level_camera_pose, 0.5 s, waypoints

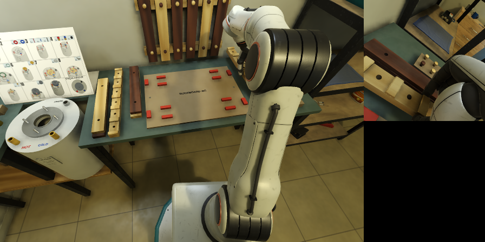R 329 528 682, 1 100 0, 98 -1 21, 17, tips 22 40 176, 22 95 178, 9 62 95, -14 58 85, -30 58 77. Camera 604, 0 82 58, 100 0 0
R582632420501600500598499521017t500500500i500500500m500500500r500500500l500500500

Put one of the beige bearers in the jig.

R581630419500600499597500523003t502520495i502481495m500502495r499503495l500502495
